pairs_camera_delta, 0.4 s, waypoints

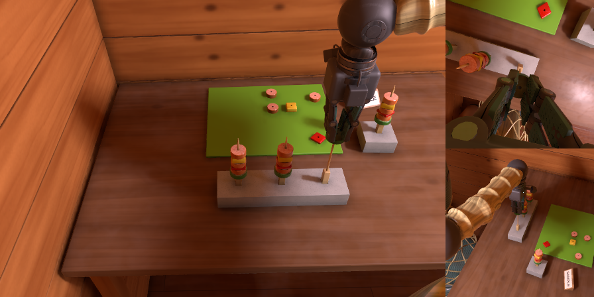R 230 -43 744, 3 69 72, 100 -2 -2, 16. Base. Camera 725, -4 -69 -72

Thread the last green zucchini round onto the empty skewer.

position x=+3 y=+53 z=+56 rotation rx=+0.0 ry=+0.0 rz=-0.1 | base forward=+0 left=+0 turn_left=+0.0
